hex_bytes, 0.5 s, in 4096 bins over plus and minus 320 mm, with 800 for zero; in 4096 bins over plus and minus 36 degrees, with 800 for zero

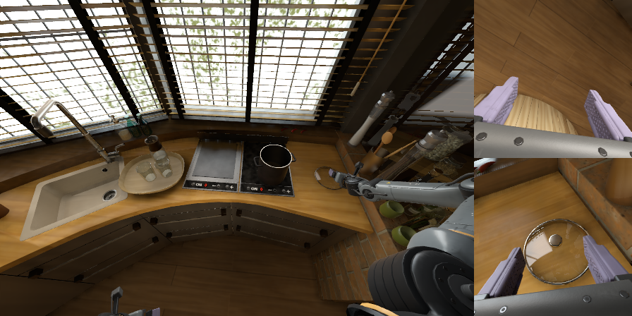R 575 728 521, 27 60 75, 94 0 -34, 82. L -335 795 -57, 4 100 7, 95 -5 29, 94. Base. Head -43 49. Camera 1777, 0 75 66, 100 0 0

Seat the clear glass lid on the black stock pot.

77180E9DE7F6806812414800800800800800800000800800800800800
